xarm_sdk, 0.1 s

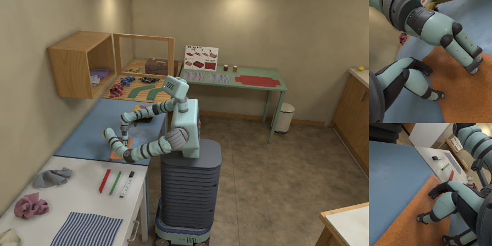R 468 -81 21, -1 3 -100, -10 99 3, 54, tips 13 6 105, 18 72 105, 3 73 105. L 549 -72 21, 1 -4 -100, -10 99 -4, 54, tips 13 -6 105, 18 -73 105, 3 -72 105. Base. Camera -16 1445 1227, 3 -84 -54, -100 -7 5
right.set_servo_cartesian([467.5, -80.8, 21.0, 178.2, -0.2, -174.1])
right.set_gripper_position(570)
right.move_thumb(12.6, 5.8, 104.7)
right.move_index(17.5, 72.2, 105.2)
right.move_middle(3.4, 72.8, 105.1)
left.set_servo_cartesian([548.7, -72.4, 21.1, -177.8, 0.1, -174.2])
left.set_gripper_position(573)
left.move_thumb(12.8, -5.6, 104.7)
left.move_index(17.5, -72.8, 105.2)
left.move_middle(3.4, -72.4, 105.4)
base.move(0.0, 0.0, 0.0)

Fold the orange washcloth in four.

right.set_servo_cartesian([467.3, -80.3, 19.8, 178.2, -0.2, -174.1])
right.set_gripper_position(575)
right.move_thumb(12.6, 6.0, 104.8)
right.move_index(17.5, 72.0, 105.1)
right.move_middle(3.5, 73.0, 105.1)
left.set_servo_cartesian([548.6, -72.5, 20.2, -177.8, 0.1, -174.2])
left.set_gripper_position(576)
left.move_thumb(12.6, -5.1, 104.2)
left.move_index(17.5, -73.0, 105.2)
left.move_middle(3.5, -72.2, 105.4)
base.move(0.0, -0.1, 0.0)
